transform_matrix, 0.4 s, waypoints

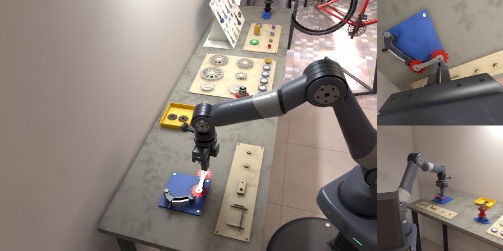R 475 -340 101, -1 0 -100, -79 -61 1, 6. Base. Camera 838 255 929, -34 -66 -67, -87 49 -4
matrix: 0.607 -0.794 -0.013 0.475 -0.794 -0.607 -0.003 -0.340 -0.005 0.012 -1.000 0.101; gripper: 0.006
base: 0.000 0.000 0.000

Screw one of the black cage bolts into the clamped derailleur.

matrix: 0.607 -0.795 -0.013 0.478 -0.795 -0.607 -0.003 -0.343 -0.005 0.012 -1.000 0.092; gripper: 0.000
